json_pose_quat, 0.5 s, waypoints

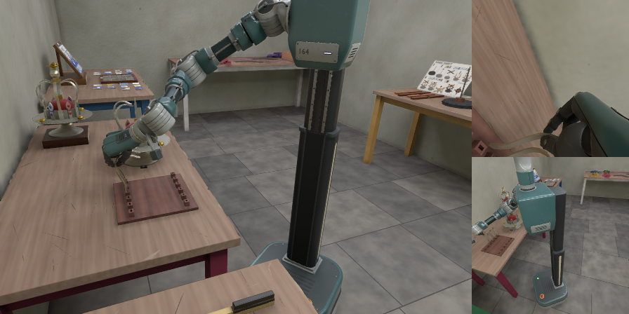R 550 -423 887, -23 -53 -82, 85 -52 10, 0, tips 15 41 124, 17 56 125, 6 44 66, -10 40 59, -21 40 53. Base. Camera 1093 364 1308, -77 -49 -40, -55 84 3
{"arm": {"position": [0.550, -0.423, 0.887], "rotation": [0.186, 0.838, 0.454, -0.239], "gripper": 0.000, "thumb": [0.015, 0.041, 0.124], "index": [0.017, 0.056, 0.125], "middle": [0.006, 0.044, 0.066], "ring": [-0.010, 0.040, 0.059], "little": [-0.021, 0.040, 0.053]}, "base": [0.000, 0.000, 0.000]}

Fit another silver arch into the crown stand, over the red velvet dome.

{"arm": {"position": [0.550, -0.422, 0.897], "thumb": [0.016, 0.051, 0.121], "index": [0.018, 0.047, 0.122], "middle": [0.006, 0.045, 0.063], "ring": [-0.010, 0.042, 0.056], "little": [-0.021, 0.041, 0.052]}}
